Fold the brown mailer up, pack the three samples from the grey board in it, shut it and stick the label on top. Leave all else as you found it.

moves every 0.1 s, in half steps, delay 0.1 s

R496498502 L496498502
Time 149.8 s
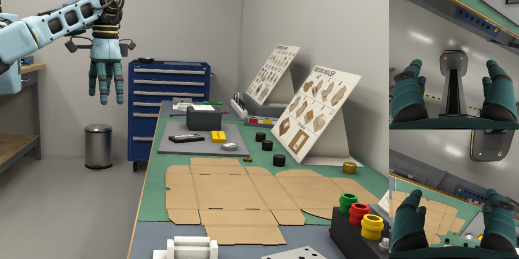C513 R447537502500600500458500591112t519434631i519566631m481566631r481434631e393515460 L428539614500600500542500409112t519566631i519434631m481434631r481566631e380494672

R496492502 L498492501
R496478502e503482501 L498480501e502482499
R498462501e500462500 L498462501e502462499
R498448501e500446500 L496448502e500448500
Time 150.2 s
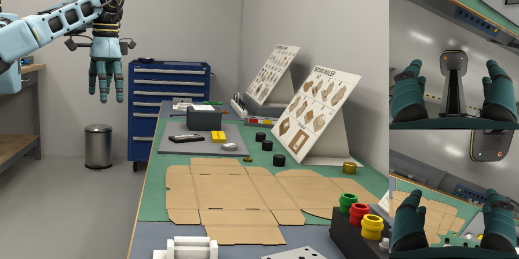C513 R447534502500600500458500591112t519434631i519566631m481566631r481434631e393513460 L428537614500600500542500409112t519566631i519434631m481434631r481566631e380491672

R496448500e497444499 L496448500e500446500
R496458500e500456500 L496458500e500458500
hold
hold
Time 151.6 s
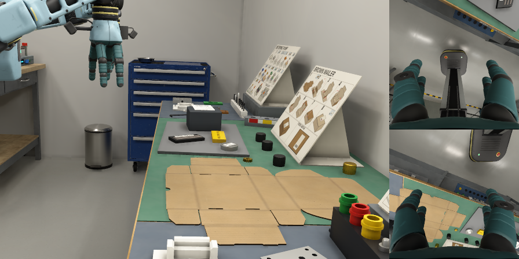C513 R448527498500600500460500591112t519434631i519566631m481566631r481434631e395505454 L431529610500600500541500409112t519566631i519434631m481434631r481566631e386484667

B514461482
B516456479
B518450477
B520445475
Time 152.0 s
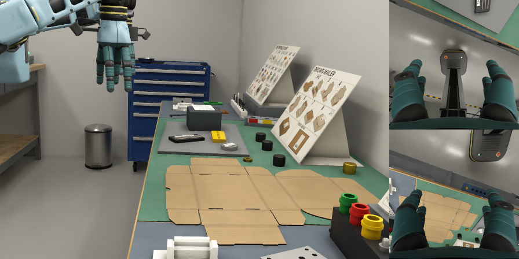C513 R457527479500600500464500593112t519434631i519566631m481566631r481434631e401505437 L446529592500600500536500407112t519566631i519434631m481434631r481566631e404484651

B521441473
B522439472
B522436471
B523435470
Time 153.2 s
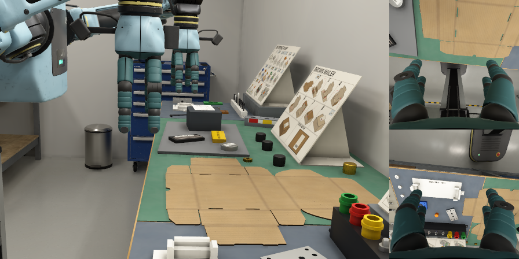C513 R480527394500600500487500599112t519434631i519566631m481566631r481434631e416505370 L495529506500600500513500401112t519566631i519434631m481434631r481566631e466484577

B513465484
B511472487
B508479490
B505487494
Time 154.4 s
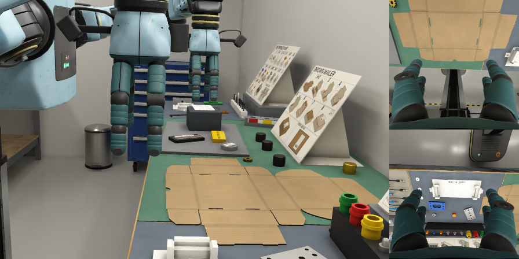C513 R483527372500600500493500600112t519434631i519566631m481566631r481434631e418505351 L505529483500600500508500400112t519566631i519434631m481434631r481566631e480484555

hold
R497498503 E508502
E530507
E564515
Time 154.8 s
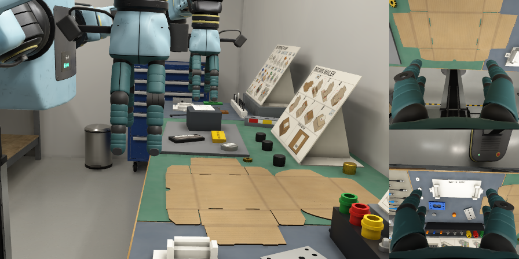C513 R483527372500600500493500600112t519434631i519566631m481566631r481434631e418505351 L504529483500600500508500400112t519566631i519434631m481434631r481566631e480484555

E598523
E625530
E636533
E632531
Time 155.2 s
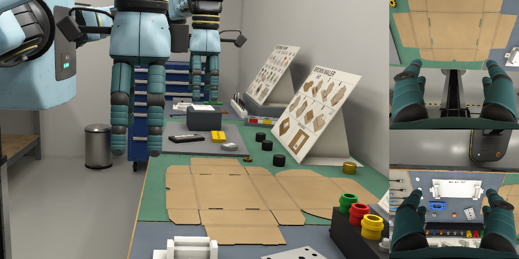C513 R483527372500600500493500600112t519434631i519566631m481566631r481434631e418505351 L505529483500600500508500400112t519566631i519434631m481434631r481566631e480484555

E611526
E577518
hold
hold
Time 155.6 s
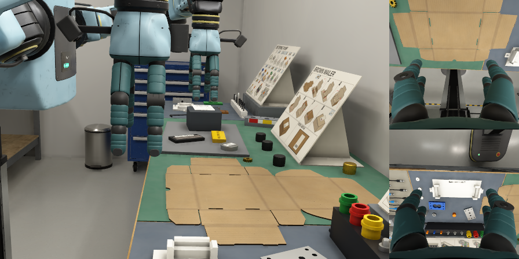C513 R483527372500600500493500600112t519434631i519566631m481566631r481434631e418505351 L505529483500600500508500400112t519566631i519434631m481434631r481566631e480484555

hold
hold
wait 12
Rt500498499i500503499m500503499r500497499
Rt500490495i500511495m500511495r500489495
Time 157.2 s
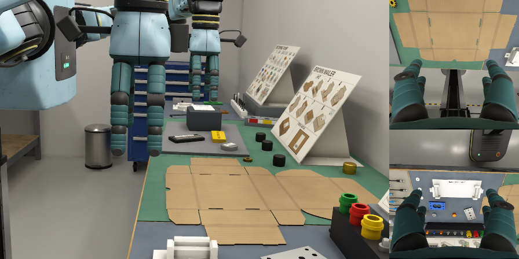C513 R483527372500600500493500600112t519434631i519566631m481566631r481434631e418505351 L505529483500600500508500400112t519566631i519434631m481434631r481566631e480484555

Rt500480489i500520489m500520489r500480489
Rt500476484i500524484m500524484r500476484
Rt500482487i500519486m500519486r500481486
hold
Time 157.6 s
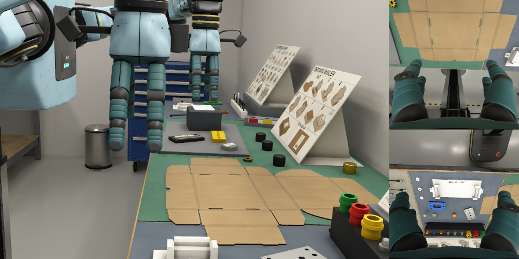C513 R483527372500600500493500600112t519412618i519586620m481586620r481414620e418505351 L505529483500600500508500400112t519566631i519434631m481434631r481566631e480484555

hold
Rt500499499
Rt500501501i500500499m500500499r500500499 Lt500499500i500501500m500501500r500499500
Rt500513508i500487508m500487508r500513508 L495506508498498498500t500488500i500512500m500512500r500488500
L495516518496496498500
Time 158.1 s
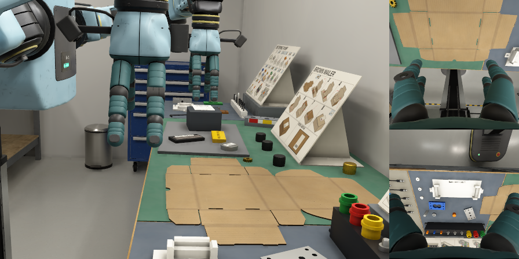C513 R483527372500600500493500600112t519409616i519590616m481590616r481410616e418505351 L504530483500600500508500400109t519562631i519437631m481437631r481563631e480484555

Rt500511506i500487508m500487508r500513508 L492524527494492496500t500489500i500511500m500511500r500489500
Rt500511507i500488508m500488508r500512508 L492530531494490496500t500489500i500511500m500511500r500489500
Rt500512508i500488508m500488508r500512508 L491532533494490494500t500489497i500511499m500511499r500489499
Rt500511507i500488507m500488507r500512507 L491532533494490494500t500489493i500511495m500511495r500489495
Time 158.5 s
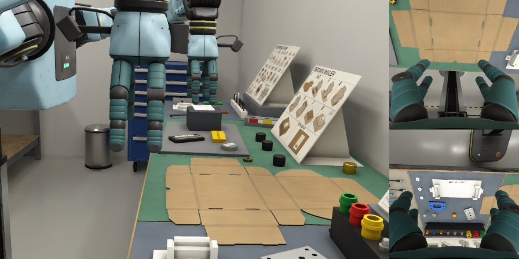C513 R483527372500600500493500600112t519423625i519577625m481577625r481423625e418505351 L504533487502600497512497401083t519549631i519450632m481450632r481550631e478485560

Rt500512505i500487505m500487505r500513505 L493532534494490494500t500485485i500511488m500511488r500488488
Rt500512503i500488503m500488503r500512503 L491530533494490494500t500485483i500516482m500516482r500484482
Rt500511501i500490501m500490501r500510501 L491532533494490496500t500488487i500514485m500514485r500486485
Rt500512500i500487500m500487500r500513500 L491532533494490496500t500492492i500511489m500511489r500490489
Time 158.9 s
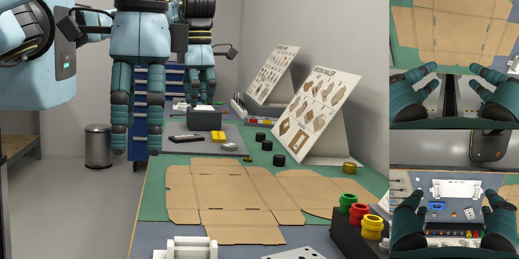C513 R483527372500600500493500600104t519441631i519561631m481561631r481439631e418505351 L503539492506600494518493402043t519528613i519469616m481469616r481531616e475489568

Rt500511500i500488500m500488500r500512500 L491532533494490496500t500492496i500509493m500509493r500491493
Rt500505500i500496500m500496500r500504500 L491532533494490494500t500491498i500508496m500508496r500492496
Rt500510500i500485501m500485501r500515501 L491532533494490494500t500494499i500509498m500509498r500491498
Rt500504500i500495500m500495500r500505500 L491530533494488494500i500500499m500500499r500500499
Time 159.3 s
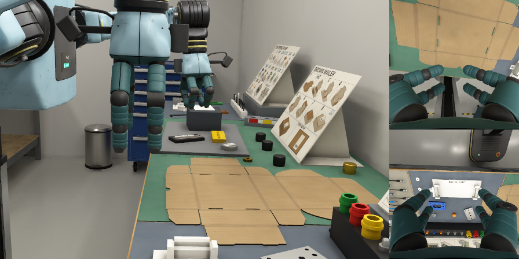C513 R483527372500600500493500600085t519450631i519551631m481551631r481449631e418505351 L502544497509599492522490403026t519520609i519478610m481478610r481522610e473491573

Rt500513500i500480500m500480500r500520500 L491530533494490494500t500494497i500506496m500506496r500494496
Rt500499500i500501499m500501499r500499499 L491532533494490494500t500500499i500501499m500501499r500498499
L493532534494490494500t500497498i500507497m500507497r500493497
L493532534494490496500t500495497i500510495m500510495r500490495
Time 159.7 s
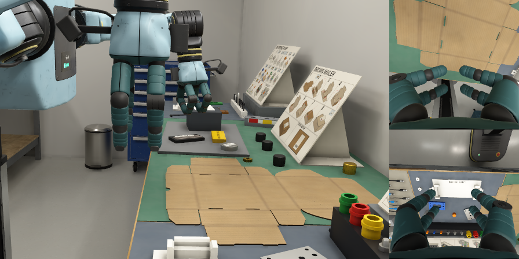C513 R483527372500600500493500600067t519457631i519540631m481540631r481460631e418505351 L501549502513599489527486405018t519516608i519482608m481482608r481518608e469494579

L491532533492490495500t500494496i500511494m500511494r500490494
Ri500502500m500502500r500498500 L491532533492490493500t500503503i500497503m500497503r500503503
L491532533492490493500i500494505m500494505
L491532533494488494500
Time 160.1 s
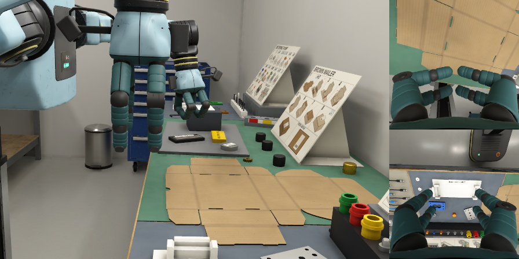C513 R483527372500600500493500600076t519454631i519546631m481546631r481454631e418505351 L501554507517598486532481407010t519514607i519488606m481488606r481512606e464497585

L491530533494488494500r500503502
L491532533494490494500
L491532533494490494500
L493532534494490494500
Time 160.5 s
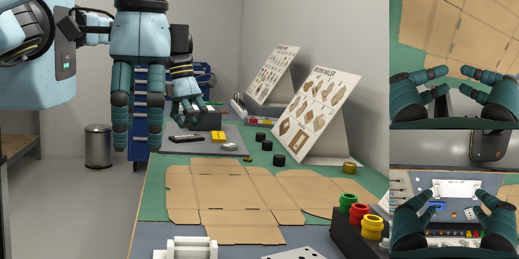C513 R483527372500600500493500600076t519454631i519546631m481546631r481454631e418505351 L500559512521596484537477410017t519517609i519484609m481484609r481516609e459500590

L491532533494490496500
L491532533494490496500
L492532531494490494500
L492532531494490494500
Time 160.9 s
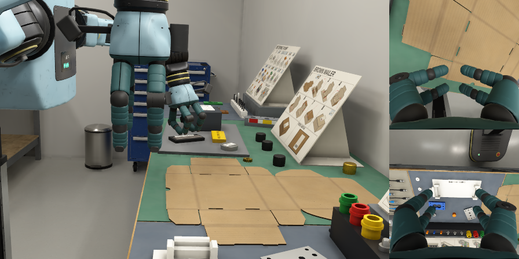C513 R483527372500600500493500600076t519454631i519546631m481546631r481454631e418505351 L499564517525595483541473413017t519517609i519484609m481484609r481516609e453502594

L492532531494490494500
L491532533494490494500
L491532533494490494500
L493530534492488493500
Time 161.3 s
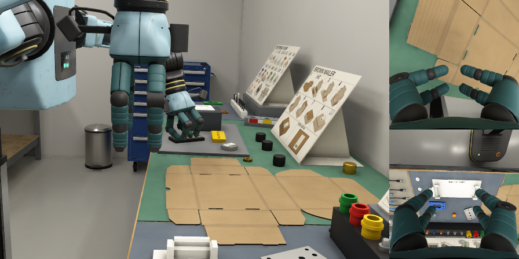C513 R483527372500600500493500600076t519454631i519546631m481546631r481454631e418505351 L498570522530594481545469417017t519517609i519484609m481484609r481516609e445505599

L494532532492488493500
L492532531494490494500
L492532531494490494500
L491530533494490494500
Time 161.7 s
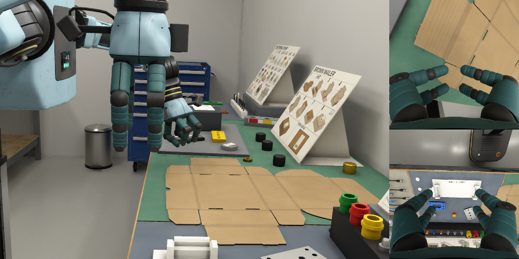C513 R483527372500600500493500600076t519454631i519546631m481546631r481454631e418505351 L497575527533592480549465420017t519517609i519484609m481484609r481516609e440506601

L492526527
hold
hold
L500500502500498500500
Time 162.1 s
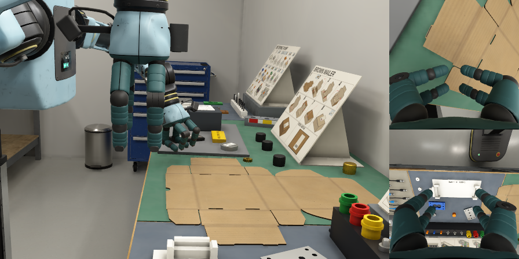C513 R483527372500600500493500600076t519454631i519546631m481546631r481454631e418505351 L496579531536591479551462423017t519517609i519484609m481484609r481516609e435506602

hold
hold
hold
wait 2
R496498502
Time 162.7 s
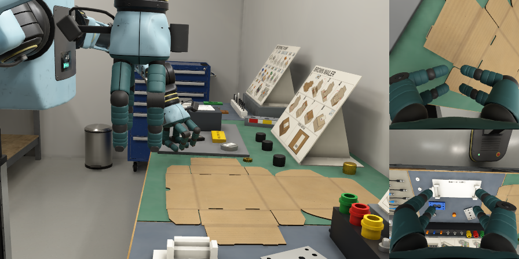C513 R483527372500600500493500600076t519454631i519546631m481546631r481454631e418505351 L497578531536591479552462423017t519517609i519484609m481484609r481516609e435506602

L496498502
hold
R496498502
L498500500
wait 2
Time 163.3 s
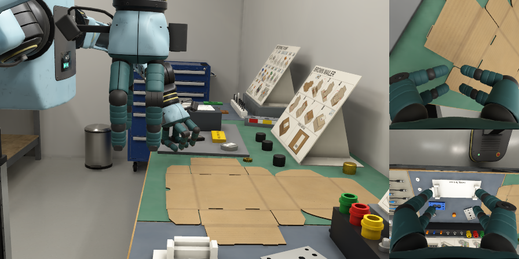C513 R483527373500600500493500600076t519454631i519546631m481546631r481454631e418505351 L496578531536591479552462423017t519517609i519484609m481484609r481516609e435506602

hold
R498500500500502500500
R498504500502504500500
R498512500504508500500
R498520500506512500500e494518502
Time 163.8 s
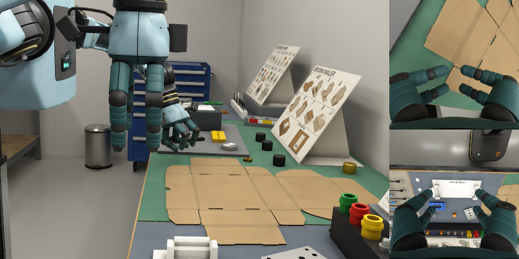C513 R483527372500600501494499600076t519454631i519546631m481546631r481454631e418505351 L496578531536591479552462423017t519517609i519484609m481484609r481516609e435506602

R500530502510518501500e496528504 Le500496502
R502538504512522501500e496538506
R505546508516524501500e495544508
R509556517518526501500e497552510
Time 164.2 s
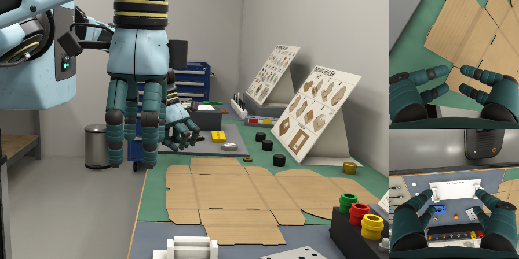C513 R483533373499600507505493600076t519454631i519546631m481546631r481454631e417510352 L496578531536591479552462423017t519517609i519484609m481484609r481516609e435506602

R512564527522528502500e503560514
R519570542524528502500e511568517
R526574558528528504500e518576521
R534576579530524504500e532580526
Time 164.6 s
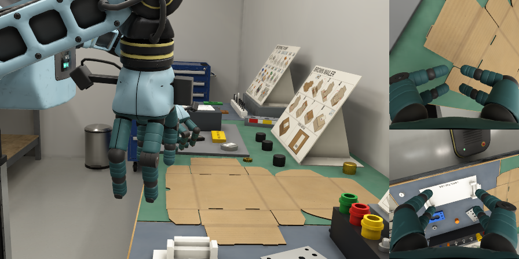C513 R486544379500598520520481596076t519454631i519546631m481546631r481454631e418520354 L496578531536591479552462423017t519517609i519484609m481484609r481516609e435506602

R541574599532520506500e544584533
R549568622532516506500e559584541
R553558644530510506500e573582548
R556544667528504506500e588574553
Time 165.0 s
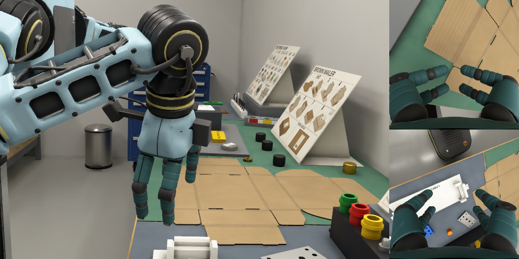C513 R494556396498593536531467589076t519454631i519546631m481546631r481454631e426533360 L496578531536591479552462423017t519517609i519484609m481484609r481516609e435506602

R554530687526496504500e600564560
R549516700520490502500
R537502707514486499500e619536569
R524490708508482497500e625516572
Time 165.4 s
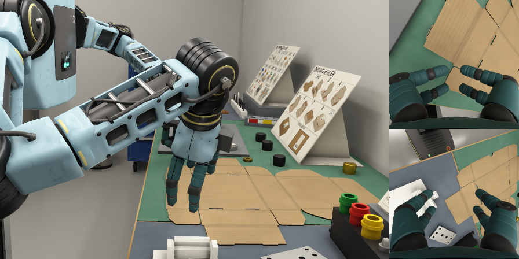C513 R501560422495589545530458586076t519454631i519546631m481546631r481454631e438540367 L496578531536591479552462423017t519517609i519484609m481484609r481516609e435506602

R509482701500478494500e625498572
R494480690495476492500e625478572
R481484673487476487500e619462571
R472490652481476485500e611448569
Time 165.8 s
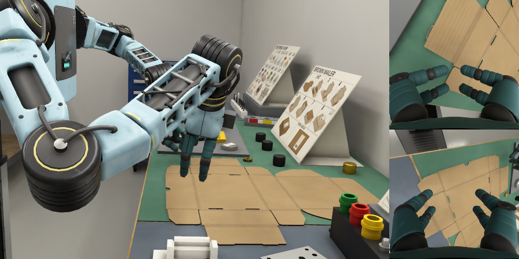C513 R503557458491590542517460590076t519454631i519546631m481546631r481454631e463540381 L496579531536591479552462423017t519517609i519484609m481484609r481516609e435506602

R468498628475478480500e601436566
R468506602472480478500e590428561
R470514576470484474500e576426556
R476520552470486474500e564422549
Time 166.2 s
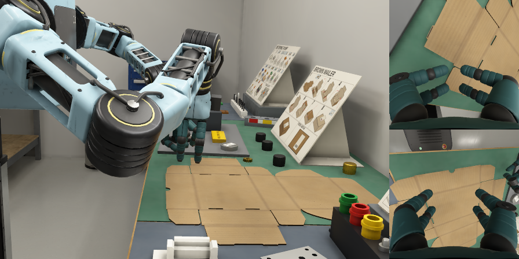C513 R499558475497596529504471596076t519454631i519546631m481546631r481454631e476533389 L496579531536591479552462423017t519517609i519484609m481484609r481516609e435506602

R485522533470490474500e555422544
R493524517472492476500e545424541
R500522506474496476500e535432535
R504520498478496478500e526442528
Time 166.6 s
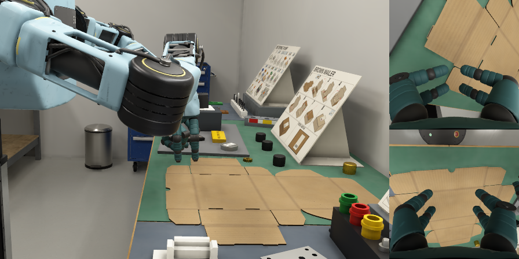C513 R497562480511599511495490599076t519454631i519546631m481546631r481454631e487518399 L496579531536591479552462423017t519517609i519484609m481484609r481516609e435506602

R507516492481498481500e518452521
R505512492487498487500e513462515
R503508492491500491500
hold
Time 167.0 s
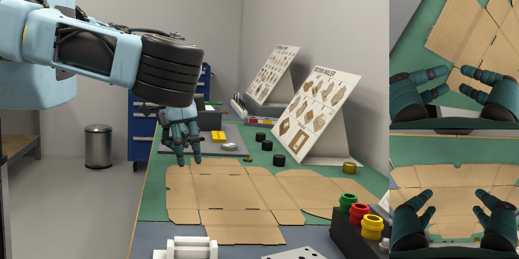C513 R498565479520598502493499600076t519454631i519546631m481546631r481454631e489511402 L496579531536591479552462423017t519517609i519484609m481484609r481516609e435506602

R500500496
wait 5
R498500496
hold
hold
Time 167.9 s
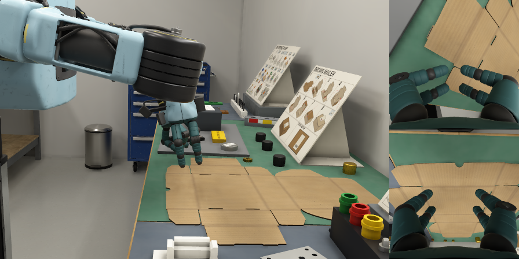C513 R499565479521598501493500600076t519454631i519546631m481546631r481454631e489510402 L496579531536591479552462423017t519517609i519484609m481484609r481516609e435506602

hold
R498536498
R498568496
R498570496
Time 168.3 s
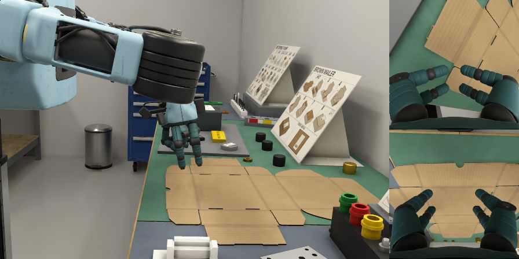C513 R499567479521598501493500600076t519454631i519546631m481546631r481454631e489511402 L496579531536591479552462423017t519517609i519484609m481484609r481516609e435506602

R498544498502498498500
hold
hold
R498500498
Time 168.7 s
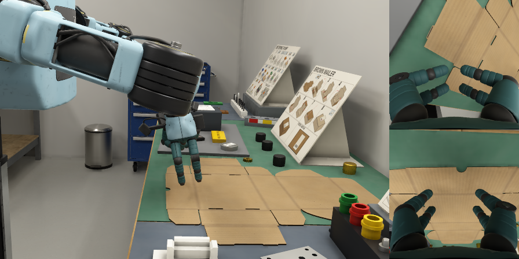C513 R499575479521598502493500600076t519454631i519546631m481546631r481454631e488515401 L496579531536591479552462423017t519517609i519484609m481484609r481516609e435506602

hold
R498508498 L498504498
R498526498500502500500 L500514496500500498500
R498540498 L500524494
R500546498 L501530492
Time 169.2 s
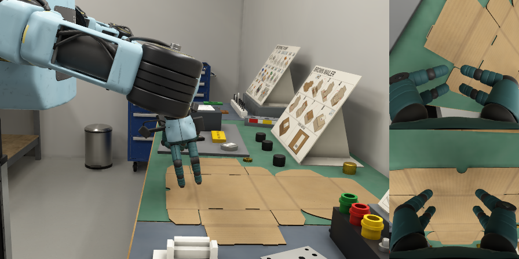C513 R499577479521598502493500600076t519454631i519546631m481546631r481454631e488516401 L497580531537591479551462423017t519517609i519484609m481484609r481516609e435506602

R500540500500500500500 L500526494
R498532498
R498522498 L498508496
R498512498
